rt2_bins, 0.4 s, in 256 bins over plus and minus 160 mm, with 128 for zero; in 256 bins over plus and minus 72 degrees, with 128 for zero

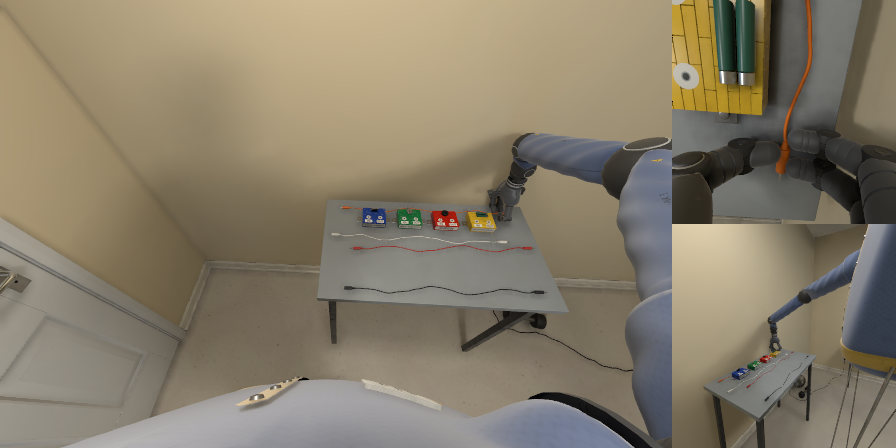R 904 -655 5, 0 -12 -99, 100 2 0, 5, tips 0 -15 159, 15 13 160, -15 13 160. Base. Camera 133 -4 900, 60 4 -80, 6 -100 -1

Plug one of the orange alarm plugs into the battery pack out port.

0 128 128 127 128 128 128 255 128 129 127 128 127 127 128 126 127 128 128 128
